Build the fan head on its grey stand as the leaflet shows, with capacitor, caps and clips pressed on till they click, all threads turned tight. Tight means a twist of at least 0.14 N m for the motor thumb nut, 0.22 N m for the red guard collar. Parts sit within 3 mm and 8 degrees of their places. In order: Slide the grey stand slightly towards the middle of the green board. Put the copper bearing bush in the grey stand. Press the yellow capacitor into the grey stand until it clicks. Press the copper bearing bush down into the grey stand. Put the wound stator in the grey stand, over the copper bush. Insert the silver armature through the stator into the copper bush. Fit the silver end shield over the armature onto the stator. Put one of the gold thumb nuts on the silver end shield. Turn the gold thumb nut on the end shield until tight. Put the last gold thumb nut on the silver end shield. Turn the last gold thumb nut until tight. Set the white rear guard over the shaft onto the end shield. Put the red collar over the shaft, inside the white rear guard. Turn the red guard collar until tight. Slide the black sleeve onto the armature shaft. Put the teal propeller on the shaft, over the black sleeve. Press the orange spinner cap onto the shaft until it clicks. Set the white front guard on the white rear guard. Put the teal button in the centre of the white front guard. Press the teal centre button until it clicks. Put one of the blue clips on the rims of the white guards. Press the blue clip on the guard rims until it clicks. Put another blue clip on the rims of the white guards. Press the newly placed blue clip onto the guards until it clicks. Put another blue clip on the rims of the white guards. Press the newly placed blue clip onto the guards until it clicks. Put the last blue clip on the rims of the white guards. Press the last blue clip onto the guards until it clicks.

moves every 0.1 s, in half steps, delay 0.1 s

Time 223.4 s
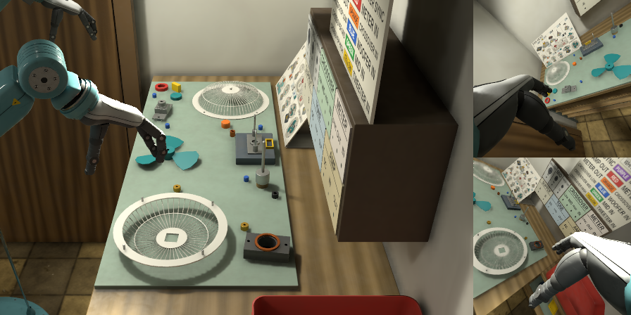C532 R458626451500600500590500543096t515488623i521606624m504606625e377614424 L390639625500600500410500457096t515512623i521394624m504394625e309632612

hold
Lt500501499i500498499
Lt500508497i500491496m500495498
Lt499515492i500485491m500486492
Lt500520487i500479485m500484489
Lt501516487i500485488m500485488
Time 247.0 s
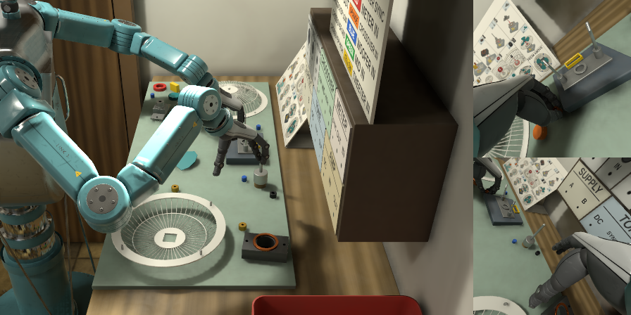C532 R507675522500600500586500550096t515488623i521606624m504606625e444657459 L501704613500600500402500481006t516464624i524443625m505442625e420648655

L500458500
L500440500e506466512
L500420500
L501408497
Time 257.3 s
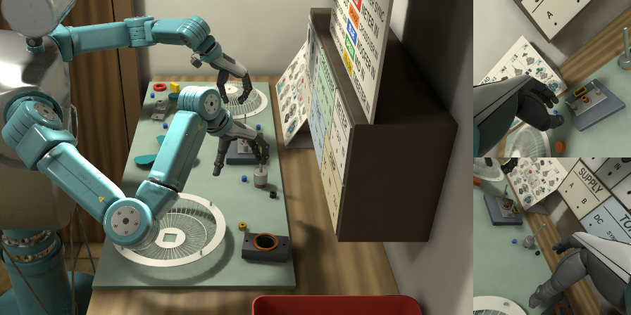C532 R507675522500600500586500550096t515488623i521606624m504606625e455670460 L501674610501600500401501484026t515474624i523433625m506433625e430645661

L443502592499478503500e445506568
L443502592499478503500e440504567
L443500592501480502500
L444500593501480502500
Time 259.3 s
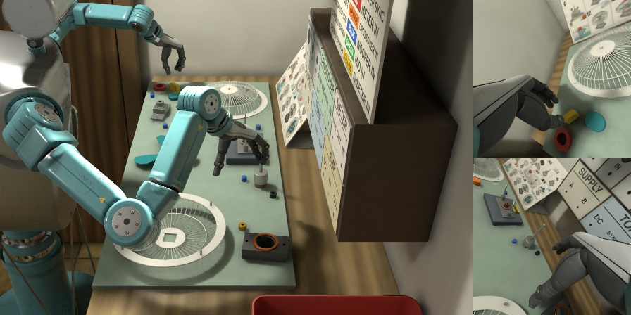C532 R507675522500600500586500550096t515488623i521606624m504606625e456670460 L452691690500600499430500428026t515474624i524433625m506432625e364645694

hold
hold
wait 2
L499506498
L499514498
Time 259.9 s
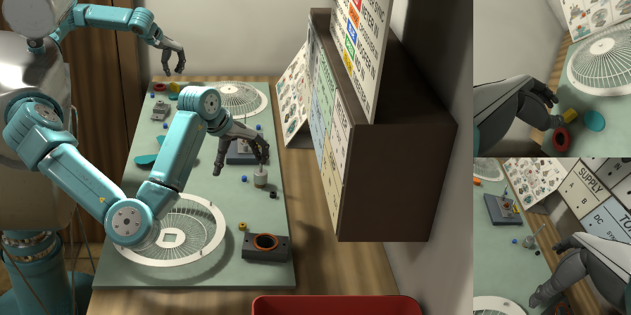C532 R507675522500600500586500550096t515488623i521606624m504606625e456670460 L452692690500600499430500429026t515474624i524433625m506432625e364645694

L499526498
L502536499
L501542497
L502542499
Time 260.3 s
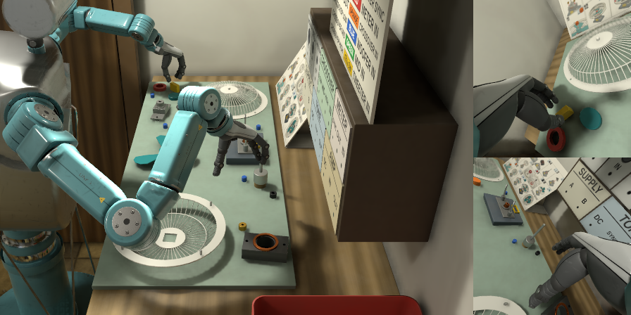C532 R507675522500600500586500550096t515488623i521606624m504606625e456670460 L452699689500600499430500429026t515474624i524433625m506432625e364646694

L500532500
L500520500
hold
L500502500
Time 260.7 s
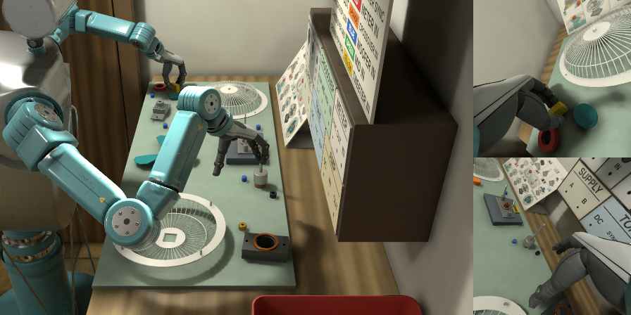C532 R507675522500600500586500550096t515488623i521606624m504606625e456670460 L452704689500600499430500429026t515474624i524433625m506432625e364647694

hold
Lt500494500i500504500m500505500
hold
Lt500495500i500505500m500505500
Lt500495500i500505500m500505500
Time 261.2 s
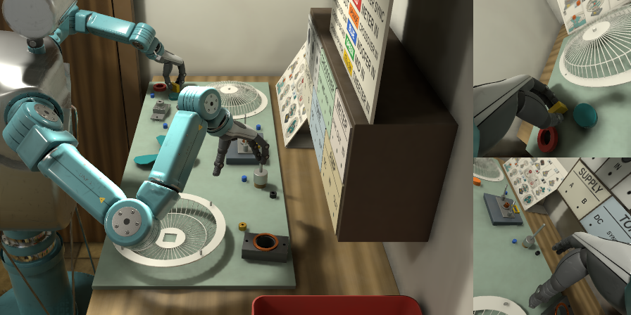C532 R507675522500600500586500550096t515488623i521606624m504606625e456670460 L452704689500600499430500429016t515468624i524437625m506437625e364647694

Lt500496500i500505500m500505500
Lt500495500i500505500m500505500
Lt500495498i500502499m500502499
Lt501485495i499506498m500506497
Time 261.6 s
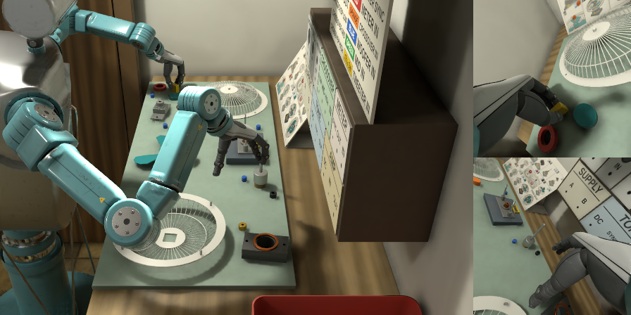C532 R507675522500600500586500550096t515488623i521606624m504606625e456670460 L452704689500600499430500429011t515466625i524440626m506441626e364647694

Lt503476490i498510496m499510494
Lt503475489i498512495m499512494
Lt503475490i498513495m499512494
hold
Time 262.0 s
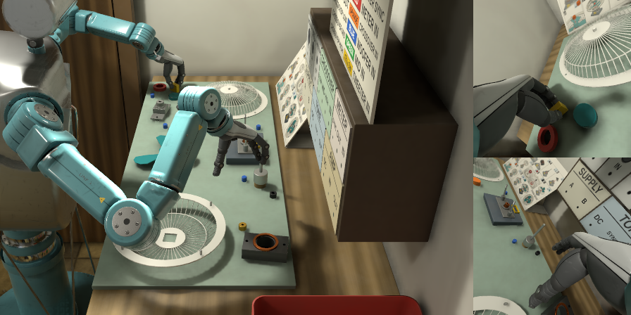C532 R507675522500600500586500550096t515488623i521606624m504606625e456670460 L452704689500600499430500429008t515464624i524441625m506441625e364647694

hold
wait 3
L500490500
L500474500
L500448500
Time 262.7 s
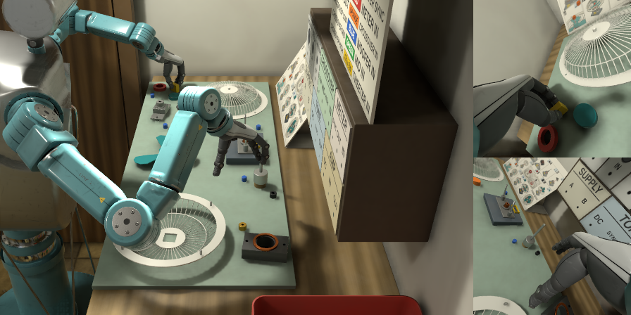C532 R507675522500600500586500550096t515488623i521606624m504606625e456670460 L452702689500600499430500429008t515464624i524441625m506441625e364647694

L500428500
L501408497
L505398493501502502500
L519402475501508502500e538484501
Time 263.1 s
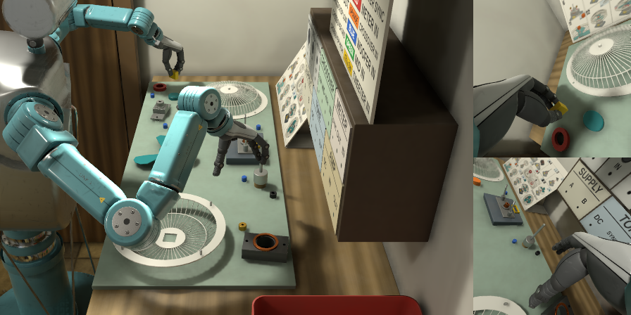C532 R507675522500600500586500550096t515488623i521606624m504606625e456670460 L452686689500600500430500429008t515464624i524441625m506441625e365644694

L535418453500512500500e560488499
L551448432500516500500e576496495
L561478417500518500500e587502490
L565492411500520500500
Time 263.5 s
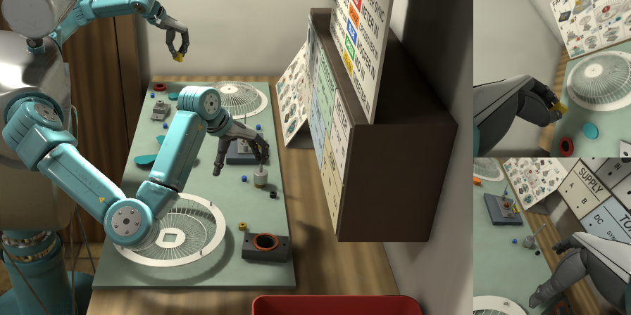C532 R507675522500600500586500550096t515488623i521606624m504606625e455670460 L460671678500600500423500436008t515464624i524441625m506441625e380643693

L565498411500520500500
L565500411500522500500
L565502411500522500500
L565500411499522498500
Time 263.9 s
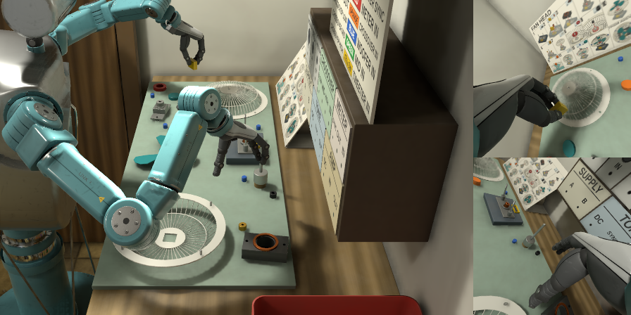C532 R507675522500600500586500550096t515488623i521606624m504606625e455670460 L474671659499600500414499448008t515464624i524441625m506441625e399644687

L565500411499520498500e578496458
L565500411499520498500
L565500411500522500500
L566500413502522499500
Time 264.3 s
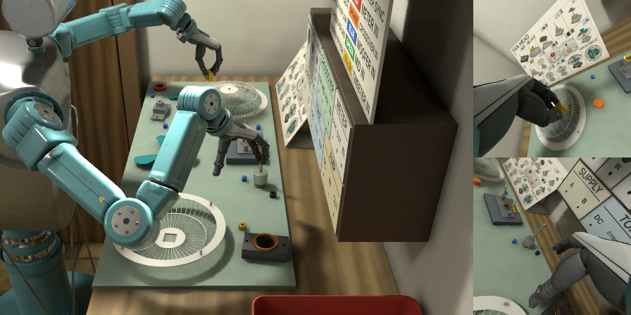C532 R507675522500600500586500550096t515488623i521606624m504606625e456670460 L488671639499600500407499462008t516464624i524441625m506441625e416644677

L566500413501520497500
L565500411499520498500
L565500411499522498500e555490432
L565500411499522498500e550486427
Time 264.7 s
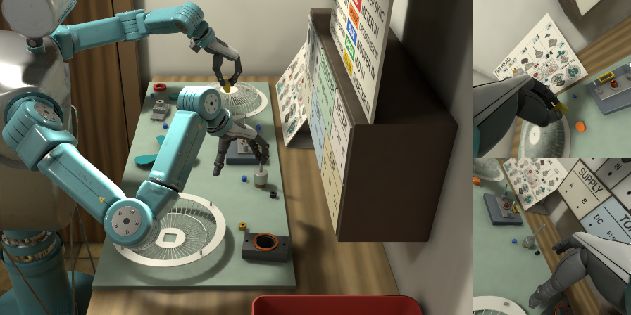C532 R507675522500600500586500550096t515488623i521606624m504606625e456670460 L502671620499600500403500477008t516464624i524441625m506441625e429643662

L563502412499520498500
L564512414499520498500
L561526417500520500500
L551548432500516500500
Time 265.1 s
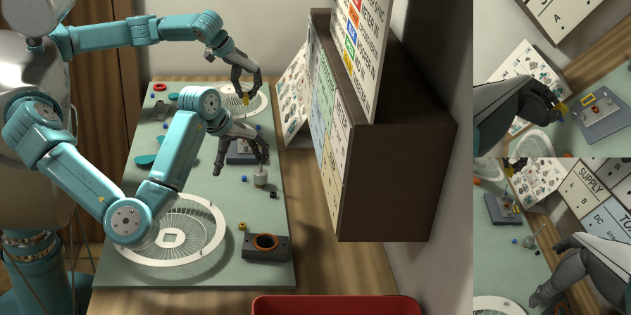C532 R507675522500600500586500550096t515488623i521606624m504606625e455670460 L515672601500600500400500492008t516464624i524441625m506441625e439642644

L537568450501512497500
L523578470501508497500
L511574486499504498500
L504556495t501476490i497513495
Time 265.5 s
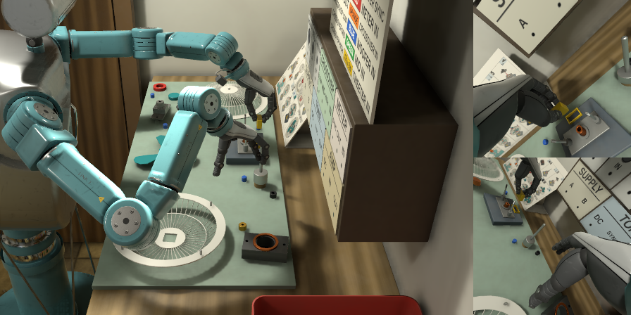C532 R507675522500600500586500550096t515488623i521606624m504606625e455670460 L522686592500600501400500500008t516464624i524441625m506441625e441649636

L502534499
L500516500
hold
hold
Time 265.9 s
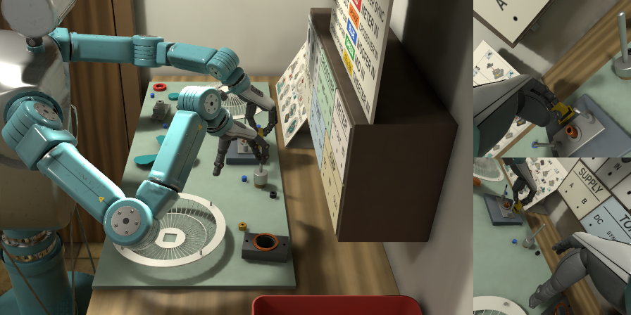C532 R507675522500600500586500550096t515488623i521606624m504606625e455670460 L523693591500600500400500501008t515464624i523441625m506441625e440652636

hold
hold
L500504500t503475489
L501508502500504500500
L501512502
